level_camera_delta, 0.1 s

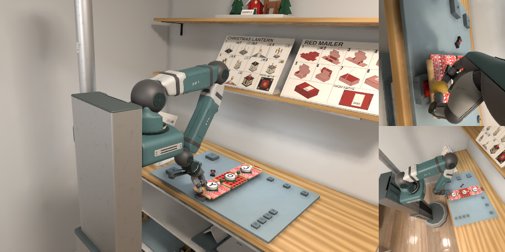R 100 653 1102, 42 90 -15, 21 6 98, 8, tips 18 30 106, 18 63 108, 6 44 68. Base. Camera 1582, 2 30 95, 100 -5 0

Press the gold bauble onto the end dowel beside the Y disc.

R500498500500500500492t501509496i502489494m500500497
